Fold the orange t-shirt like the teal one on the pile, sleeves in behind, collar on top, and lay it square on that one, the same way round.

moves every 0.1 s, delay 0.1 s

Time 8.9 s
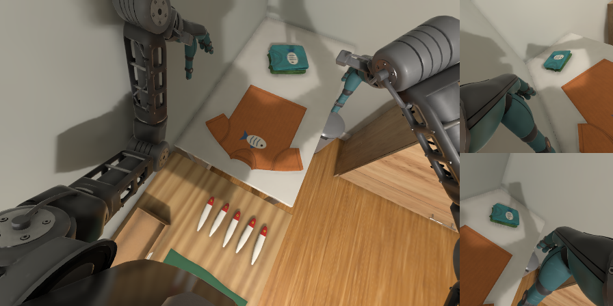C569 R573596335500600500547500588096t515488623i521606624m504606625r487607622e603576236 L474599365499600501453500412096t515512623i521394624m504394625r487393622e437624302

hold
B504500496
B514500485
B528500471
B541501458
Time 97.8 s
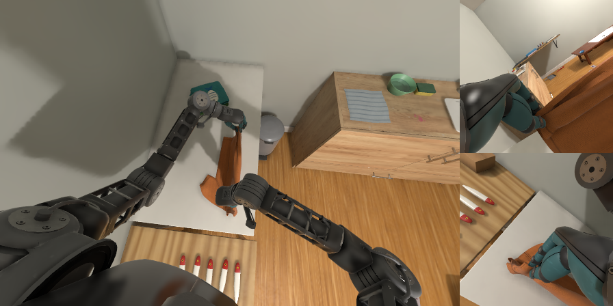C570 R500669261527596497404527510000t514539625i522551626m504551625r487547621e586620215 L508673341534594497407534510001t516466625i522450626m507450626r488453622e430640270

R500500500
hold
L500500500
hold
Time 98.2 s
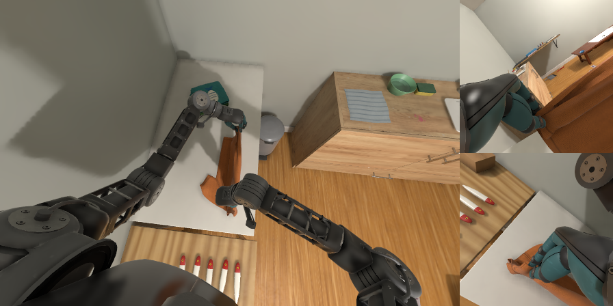C570 R500669261527596497404527510000t514539625i522551626m504551625r487547621e586620215 L508673341534594497407534510001t516466625i522450626m507450626r488453622e430640270

R500500499
hold
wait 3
R496500501 L497500500500500499500
R492501501500500499500 L493501501
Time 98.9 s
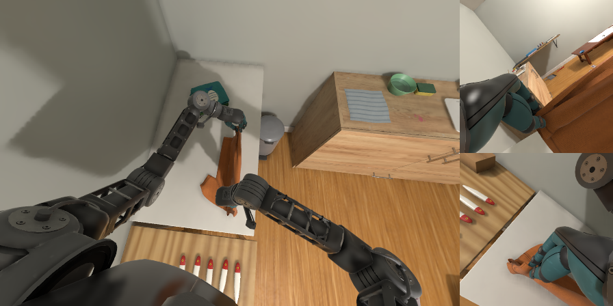C570 R499669261527596497404527510000t514539625i522551626m504551625r487547621e586620215 L508673341534594497407534510001t516466625i522450626m507450626r488453622e430640270

R489501501 L490502501500500499500
R489501502500500499500 L490502501500500498500
R489502502 L490502501499500498500
R488503502500500498500 L489503501499500498500
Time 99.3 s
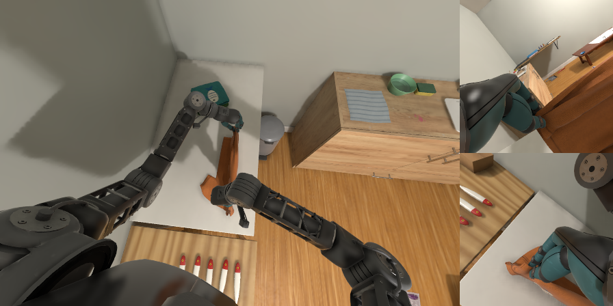C570 R495669261528596497405528510000t514539625i522551626m504551625r487547621e583621218 L504674341536593496407536510001t516466625i522450626m508450626r488453622e428640269

R487503501 L489504501500500498500
R487503501500500499500 L489505501500500498500
R487505501 L489505501500500498500
R486506502500501499500 L488506501500500497500
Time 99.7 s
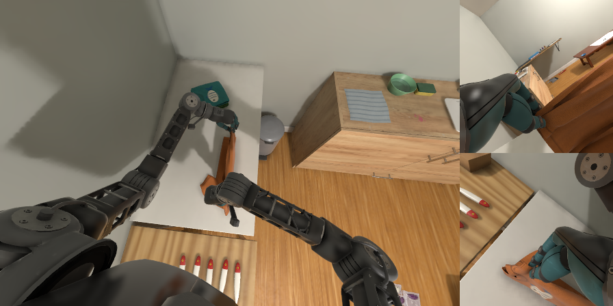C570 R490671262530595497405530510000t514539625i522551626m504551625r487547621e578622221 L499675342539592496408539510001t516466625i522450626m508450626r488453622e425640269

R485508502 L487508501
R486509502 L487509501499500498500
R487510502 L488509502499500497500
R486511502 L488511502500500497500
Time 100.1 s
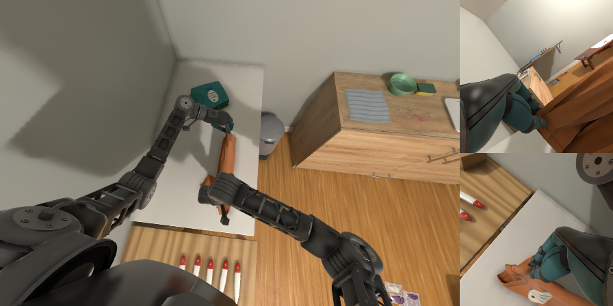C570 R484674263531595497406531511000t514539625i522551626m504551625r487547621e572624223 L494679342542591495410542509001t516466625i522450626m508450626r488453622e423640268

R485513501500500499500 L488512502500500498500
R485513501 L487512501500500498500
R485513502 L487511502500500497500
R486512502 L488511501
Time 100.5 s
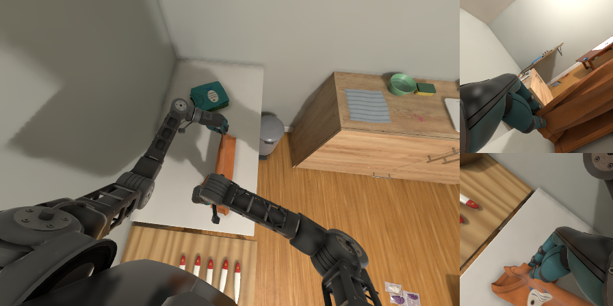C570 R477680263532595497406532511000t514539625i522551626m504551625r487547621e566626225 L489684343545589495412546510001t516466625i522450626m508450626r488453622e422640267

R486512501 L488511501499500498500
R486512501 L488511502499500497500
R485512501 L488510502500500496500
R486512502 L488510501500500497500
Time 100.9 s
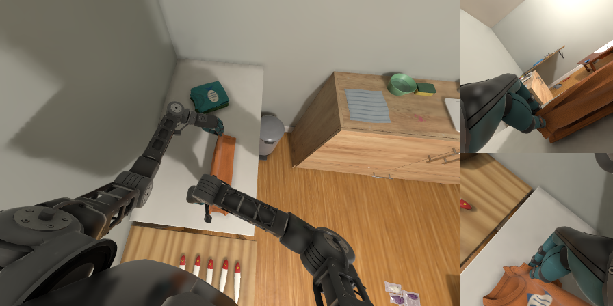C570 R471685264532595496406532511000t514539625i522551626m504551625r487547621e560628226 L484688344549587494414550509001t516466625i522449626m508450626r488453622e421640268

R487512502e487500505 L489511501500500497500
R487512502e487501504 L489511502500500497500
R488511502e484507497 L489510502500500497500
R487511501e482511491 L489509501499500498500
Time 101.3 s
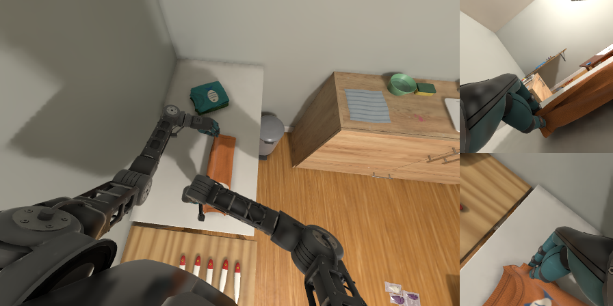C570 R465690265532595497406532511000t514539625i522551626m504551625r487547621e554628227 L479693344553584495416554509001t516466625i522449626m508450626r488453622e420639270

R487511500e483508493 L489509500499500498500
R488510501500499500500 L489509501500500497500
R489509502 L490508502
R488509502 L490507502500500499500
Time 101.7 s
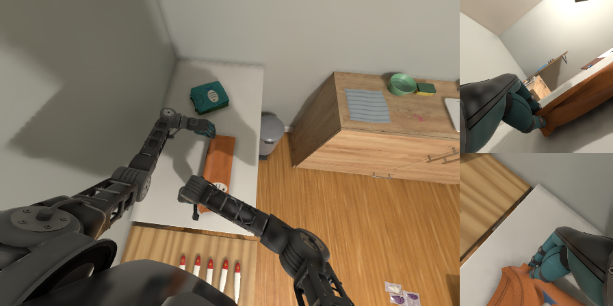C570 R460694265532595496406532511000t514539625i522551626m504551625r487547621e547631225 L475696344556583494418556509001t516466625i522449626m508450626r488453622e420638272

R489509501 L490507501500500498500
R489508501 L491507501
R490507501 L492507501500500499500
R491506501 L492506501500500499500
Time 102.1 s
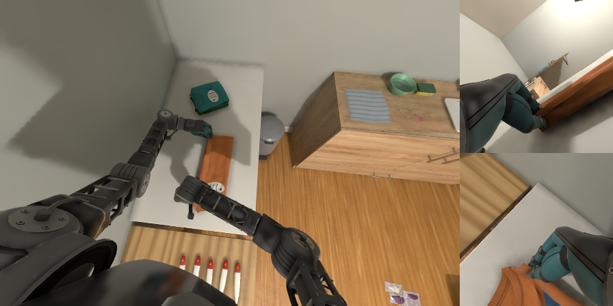C570 R455699266532595497406532510000t514539625i522551626m504551625r487547621e541631225 L470700345558581494419559509001t516466625i522449626m508449626r488453622e419636275

R492506501 L491505501499500499500
R492506500 L493504501499500499500
L496503501500500499500
R499501500
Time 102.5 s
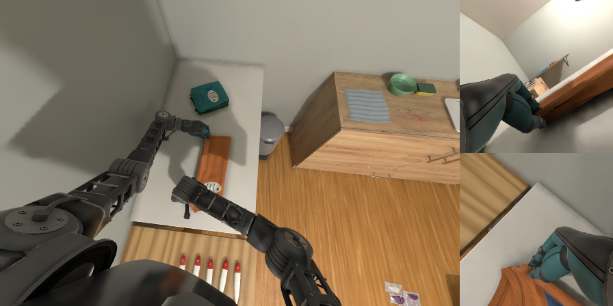C570 R452701266532595497406532510000t514539625i522551626m504551625r487547621e537631225 L467702345560580493420560508001t516466625i522449626m508449626r488453622e419634278

hold
hold
hold
hold
Rt505532485i497482492m501493496r500502501 Lt502467485i497519491m497511494r500498500
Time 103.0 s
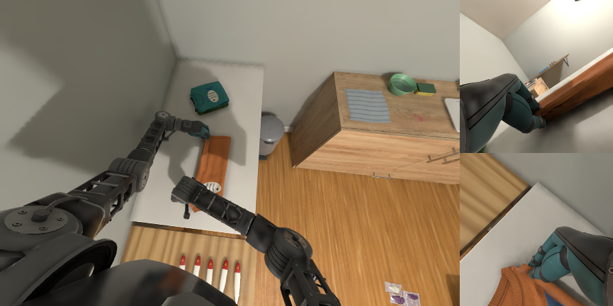C570 R452701266532595497406532510000t514539625i522551626m504551625r487547621e536631225 L467702345560580494420560509001t516466625i522449626m508449626r488453622e419634279

R499500500t503515493i498497498m501501498r500509501 L500499500t501482493i499504498m497501497r499493500
Rt502496499i499509500m500511500r500512501 L499499500t499500498i499491499m498490498r499481502
R498499500500500501500t502488499i500513499m500514500r500513500 L499499500t499507500i499487500m501486499r500487500
Rt502486500i500517500m500513500r501508499 L499498500t499510500i499483500m500487499
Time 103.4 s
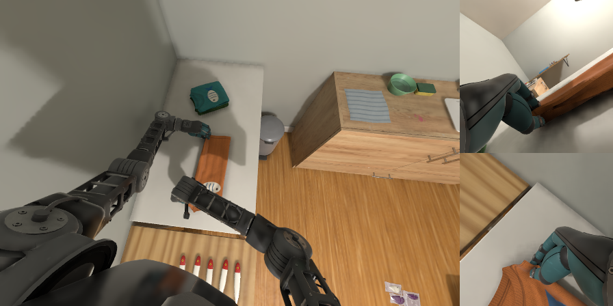C570 R451701266532595497406532510003t514539624i521556626m504557625r487557622e536631225 L467702345560580494421560509006t515464624i521444626m504443625r487441623e419634278

R499499500i500509499m500507500r500508499 L499498500i500491499m500492500r501495499
R499499500500500501500t500497501i500502500m500502501r500505500 L499499500t500503500i500498499m500498500
hold
Rt500501500m500499500 L499500500t500499500i500502500
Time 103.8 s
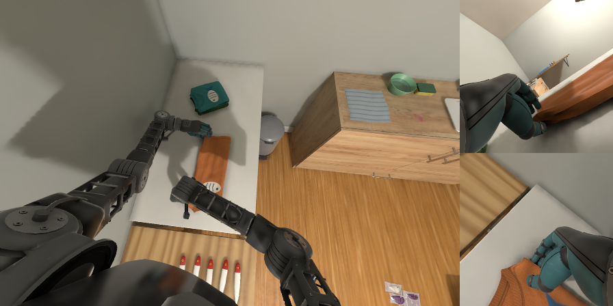C570 R451701266531595497405531510026t515527624i521567625m504567625r487565621e536631225 L466701345560580494421560509025t515473624i521433625m504433625r488435622e419634278

hold
hold
hold
R496499501500500502500t500498500i500502500m500502500r500502500 L497498501500500501500t500502500i500498500m500498500r500498500
R492498501501500504500 L493497501500500503500
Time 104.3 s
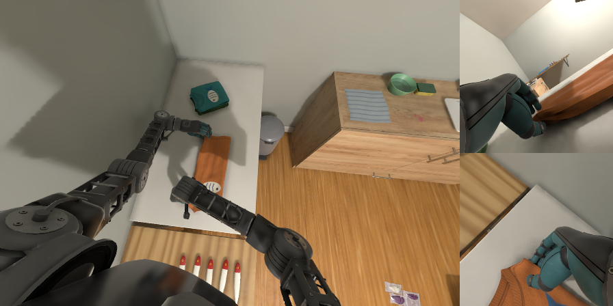C570 R451701266530595497405531510023t515528624i521566625m504566625r487566622e536632225 L466701345560580494421560509023t515472624i521434625m504434625r488433622e418634278

R490496501501500505500 L490496501501500504500
R490495501500500505500 L489495501501500505500
R492494501500500505500 L489494501500500505500
R494493501501500506500 L490492502500500505500
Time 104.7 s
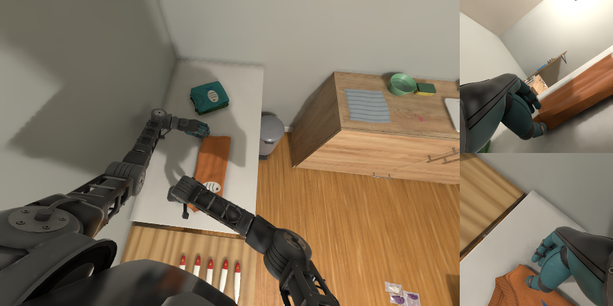C570 R447699267524597497404524510027t515526624i521568625m504568625r487568622e536632224 L462699346555583494417555509027t515474624i521432625m504432625r488431622e415635275

R497492501501500506500 L492492501501500506500
R499491500501500505500 L494491500501500508500
R500490500501500505500 L494490500501500509500
R500489500500500505500 L494488501501500510500
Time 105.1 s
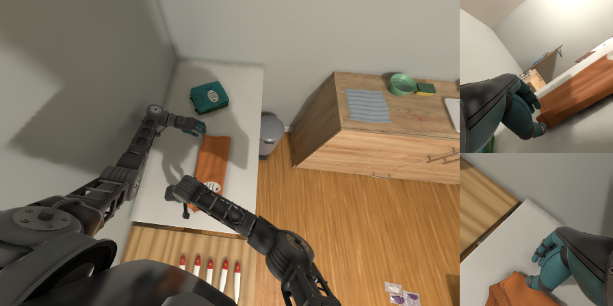C570 R445696267516599499402516511027t515526624i521568625m504568625r487568622e538633223 L458696346547588495412547509027t515474624i521432625m504432625r488431622e411636272

R501489501500500504500 L495487500501500510500
R501488501501500504500 L496487500501500510500
R500487501501500505500 L497488500501500509500
R500488501500500504500 L498488500501500509500
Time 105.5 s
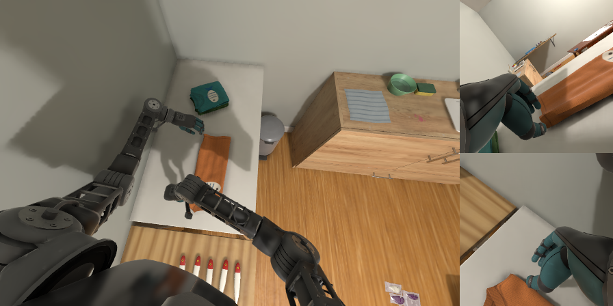C570 R444691267509600499401509511027t515526624i521568625m504568625r487568622e541633222 L456691346533594497406533510027t515474624i521432625m504432625r488431622e407637269

R501489500500500503500 L499488500501500508500
R500490500500500503500 L500490500501500506500
R500494500 L500495499500500503500
hold
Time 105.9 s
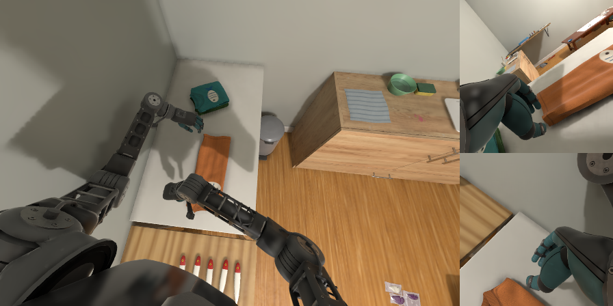C570 R444686267504600500401504511027t515526624i521568625m504568625r487568622e544634222 L455686346522598498403522510027t515474624i521432625m504432625r488431622e404636268

hold
hold
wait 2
L505500499500500501500t500506500i500494500m500494500r500494500
L509502499500500502500
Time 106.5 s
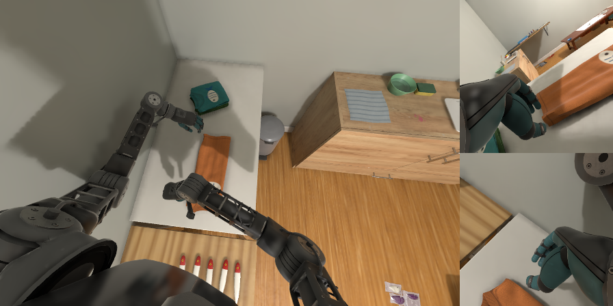C570 R444685267503600500401503511027t515526624i521568625m504568625r487568622e544634222 L455686346521598498403521510027t515474624i521432625m504432625r488431622e403636268

R501500500 L512503499501500503500
L512504498501500503500
L511505498500500503500
L511507499500500504500
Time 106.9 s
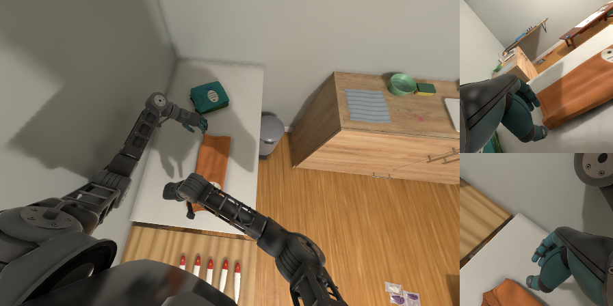C570 R444685267503600500401503511027t515526624i521568625m504568625r487568622e544634222 L459687346517598499402517511038t514480624i521427625m504426625r488426622e405637268

L511508499501500504500
L510508499501500504500
L509510498500500504500
L508511499500500504500
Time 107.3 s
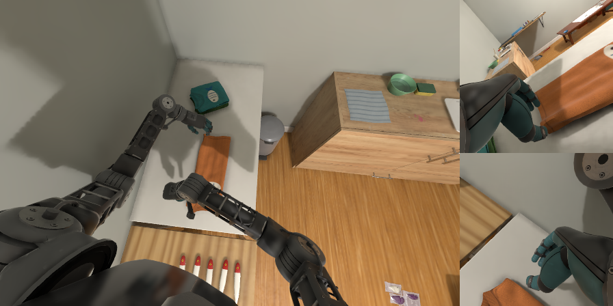C570 R445685267503600500401503511027t515526624i521568625m504568625r487568622e544634222 L463690345511599499401511511039t514480624i521427625m504426625r488425622e407637268

L507513499500500504500
L505514500501500503500
L503513500501500502500
L501513499
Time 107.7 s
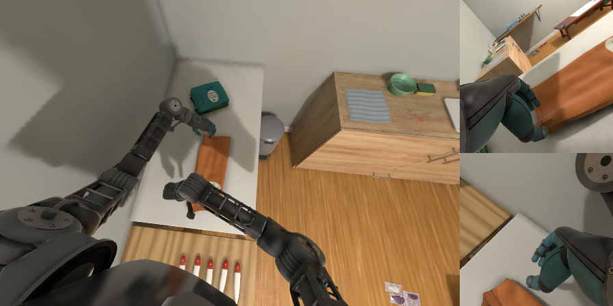C570 R445685267503600500401503511027t515526624i521568625m504568625r487568622e544634222 L466696345506600499401506511039t514480624i521427625m504426625r488425622e410637269

L500512500
L500512500
L501510500
L501509499
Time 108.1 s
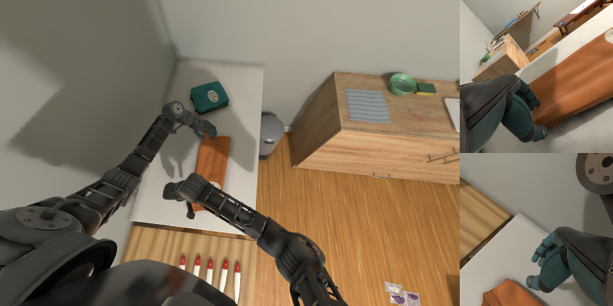C570 R444685267503600500401503511027t515526624i521568625m504568625r487568622e544634222 L466701345505600500401505510039t514480624i521427625m504426625r488425622e411638270

L500505500
hold
hold
hold
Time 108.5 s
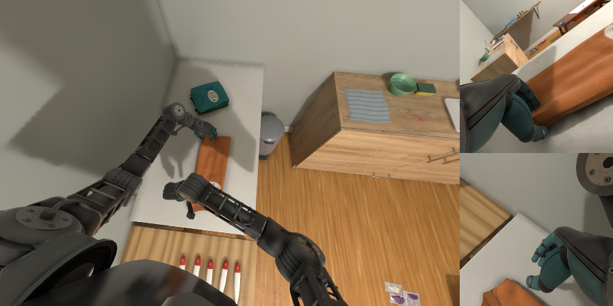C570 R444685268503600500401503511027t515526624i521568625m504568625r487568622e544634222 L466704345505600500401505511039t514480624i521427625m504426625r488425622e412638270

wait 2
Lt501495500i500504500m500504500r500506500
L500500500500500499500
L501499500t500495500m500504500r500506500
Lt500496500i500504500m500505500r500506500
L500499500500500499500t500496500r500506500
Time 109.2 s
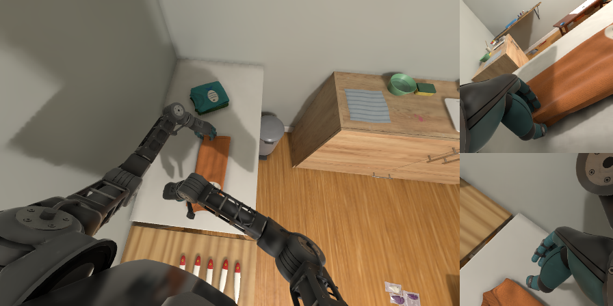C570 R444685267503600500401503511027t515526624i521568625m504568625r487568622e544634222 L467703345506600500401506510030t515476624i521430625m504430625r488431622e412638270

L500499500i500504500m500505500r500506500
L500500500500500499500t500496500i500504500m500505500r500506499
L500500500t500496500m500505500r500506499
L500499500499500499500t500496500i500504500m500505500r500506500
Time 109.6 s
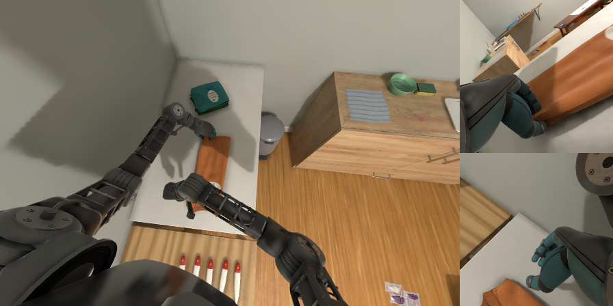C570 R445685267503600500401503511027t515526624i521568625m504568625r487568622e544634222 L467703345507600500401507511021t515472624i521435625m504436625r488439622e412638270

Lt500496500i500504500m500505500
L500499500500500499500t500496500i500504500m500505500r500505500
L501499500t500496500i500504500m500505500r500505500
L501499500500500499500t500496500i500504500m500505500r500505500
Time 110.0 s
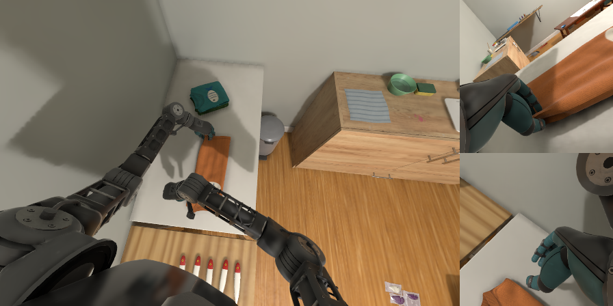C570 R445685268503600500401503511027t515526624i521568625m504568625r487568622e544634222 L467703345509600499401509511011t515467624i521439625m504442625r488445622e412638270

Lt500496500i500504500m500505500r500505500
L500499500500500499500t500495500i500504500m500505500r500505500
Lt500495500i500504500m500505500
Lt500494500i500505500m500506500
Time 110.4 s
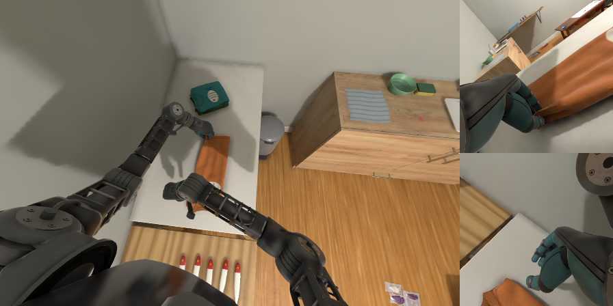C570 R445685267503600500401503511027t515526624i521568625m504568625r487568622e544634222 L467702345510600499401510511003t515463625i521443625m504447626r488451622e412638270

Lt500492500i500506500m500506499
Lt500496499i500507499
Li500508498
Lt501481494i499511496m501508496
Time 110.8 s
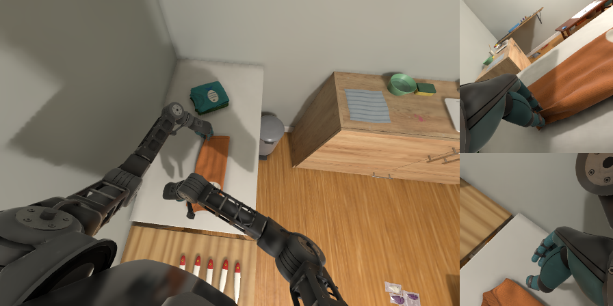C570 R445685267503600500401503511027t515526624i521568625m504568625r487568622e544634222 L467702345510599499401510511001t515463627i521446627m503449628r488453622e412638269

Lt503468487i498516493m501511494
Lt504459481i497520490m502513492
L501499500500500498500
L502496500500500496500
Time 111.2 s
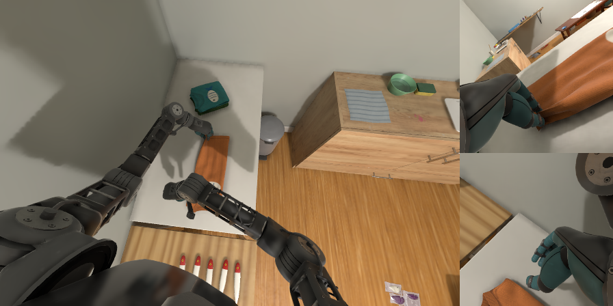C570 R445685267503600500401503511027t515526624i521568625m504568625r487568622e544634222 L467702345510599499401510511000t515462626i521447626m502451626r488453622e412638269

L503493499499500495500
L504492499499500494500i496522490m503510495
L505491500499500493500
L506491499499500492500
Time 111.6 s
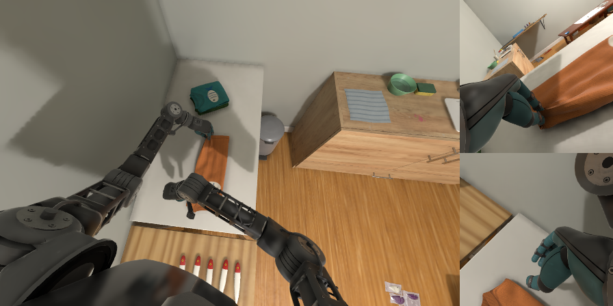C570 R445685267503600500401503511027t515526624i521568625m504568625r487568622e544634222 L468700344516599498402516510000t516460626i523447626m502453625r488453622e412638269

L507491499499500492500
L507491499499500491500
L507491499499500490500
L507491499499500490500
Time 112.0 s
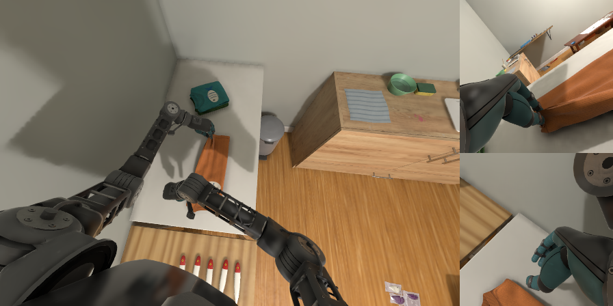C570 R445685267503600500401503511027t515526624i521568625m504568625r487568622e544634222 L472696344529596497405529510000t516460626i522446627m503453626r488453622e414639268

L507492500499500490500
L507493500499500491500
L506494499499500492500
L505495499499500492500
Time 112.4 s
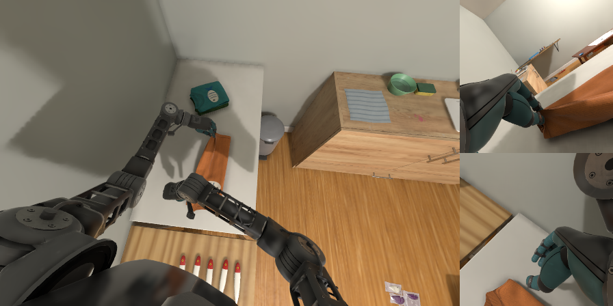C570 R445685267503600500401503511027t515526624i521568625m504568625r487568622e544634222 L475692344543590496410543510000t516460626i522446627m502453626r488453622e416639268

L504496500499500494500
hold
hold
hold
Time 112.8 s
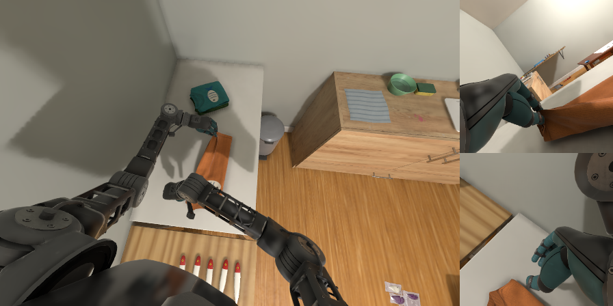C570 R445685268503600500401503511027t515526624i521568625m504568625r487568622e544634222 L477690344550586495414550509000t516460626i522446627m502453626r488453622e417639268

hold
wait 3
L499503500500500499500
L498505500500500498500
L497507500500500497500
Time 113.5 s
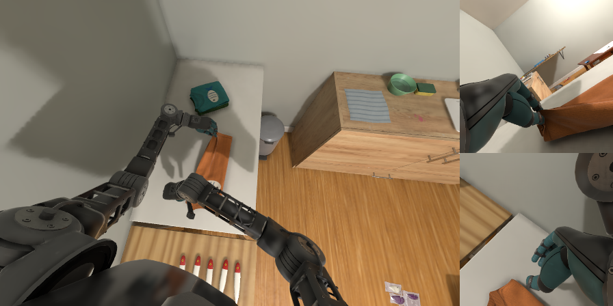C570 R445685267503600500401503511027t515526624i521568625m504568625r487568622e544634222 L477691344551586495414551509000t516460626i522446627m502453626r488453622e417639268

L497508500500500496500
L496508500499500496500
L495508500499500497500
L494508500500500497500
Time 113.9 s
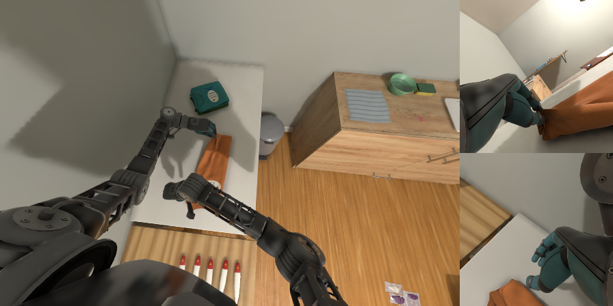C570 R445685267503600500401503511027t515526624i521568625m504568625r487568622e544634222 L475694343555583494417556509000t516460626i522446627m502453626r488453622e418639270

L493508500500500497500
L492508500500500497500
L492507501500500498500
L492507501500500498500
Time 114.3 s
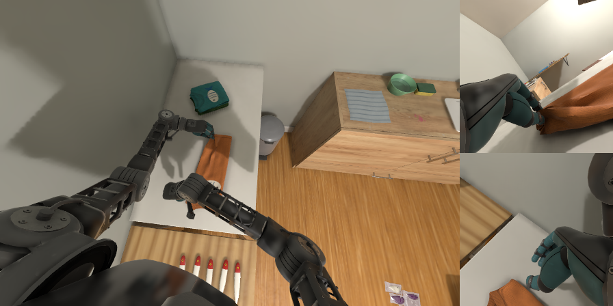C570 R445685267503600500401503511027t515526624i521568625m504568625r487568622e544634222 L472698344559581494420559509000t516460626i522446627m502453626r488453622e419638272

L491507501500500498500
L491507501
L492505501500500501500
L492504501500500503500
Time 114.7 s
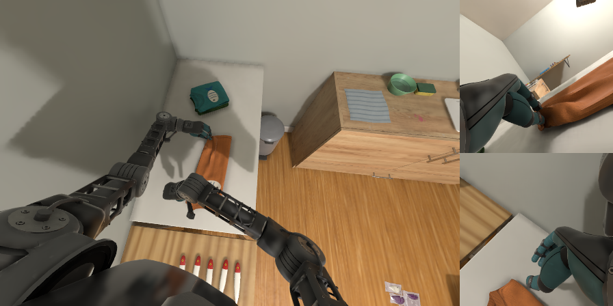C570 R444685267503600500401503511027t515526624i521568625m504568625r487568622e544634222 L469700344561579494421561509000t516460626i522446627m502453626r488453622e419636275

L493505500500500504500
L494504500500500504500
L495503501500500504500
L497501501501500506500
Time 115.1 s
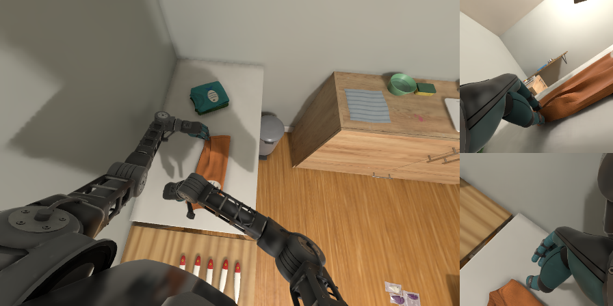C570 R445685267503600500401503511027t515526624i521568625m504568625r487568622e544634222 L466702344556583494418557509000t516460626i522446627m502453626r488453622e417636275

L499500500501500509500
L500501499501501512500
L501501500502500514500
L502501501502500515500
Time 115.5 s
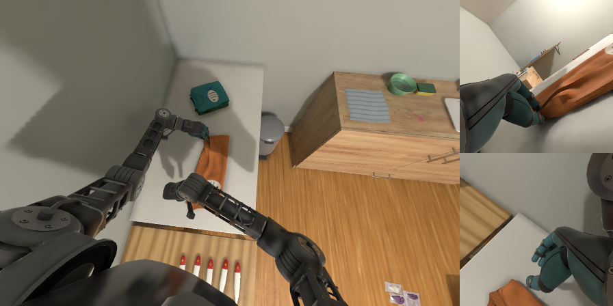C570 R445685267503600500401503511027t515526624i521568625m504568625r487568622e544634222 L465703344543590495411544510000t516460626i522446627m502453626r488453622e415637273

L502501500502500516500
L502501500502500515500
L502502499502500515500
L501502499502500514500
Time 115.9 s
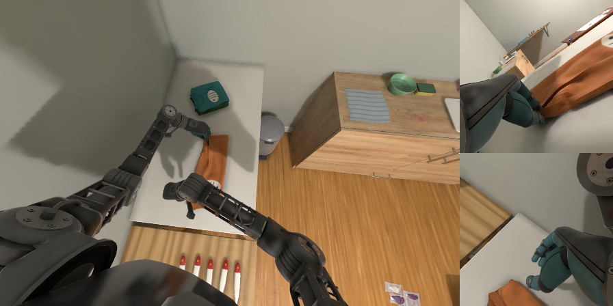C570 R445685267503600500401503511027t515526624i521568625m504568625r487568622e544634222 L465703344522598498403522511000t516460626i522446627m502453626r488453622e412638270

L501502500501500513500
L501503500501500512500
L501503500501500510500
hold
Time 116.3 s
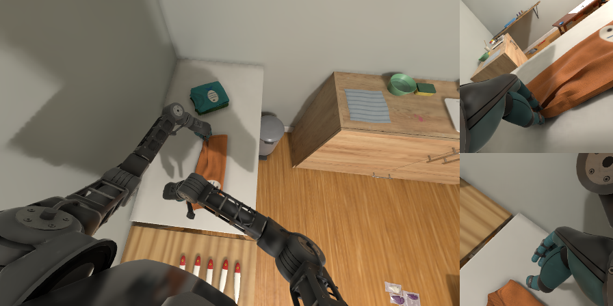C570 R445685268503600500401503511027t515526624i521568625m504568625r487568622e544634222 L465704345503600500401503511000t516460626i522446627m503453626r488453622e411637270

L500502499500500502500
hold
hold
L498502499t503464482r500499500
L497502500500500501500t502477489i498511495m501500497r499492501
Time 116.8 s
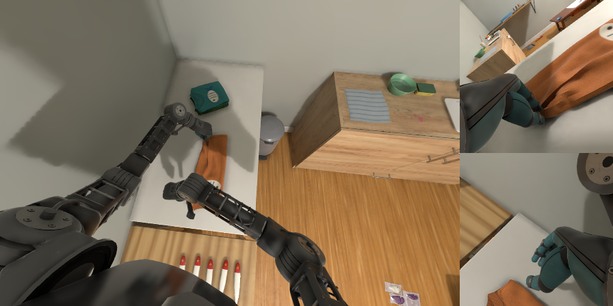C570 R445685268503600500401503511027t515526624i521568625m504568625r487568622e544634222 L465704345500600500401500511000t516460626i522446627m503453626r488453622e411637270

L496502500t499503498i499493499m501484501r499481501
L496502501500500501500t499520499i499482499m500477500r499473500
L497502501500500501500t499526500i499479499m501476501r500479499
L498501501500500501500t499522500i499480499m502480499r501489499
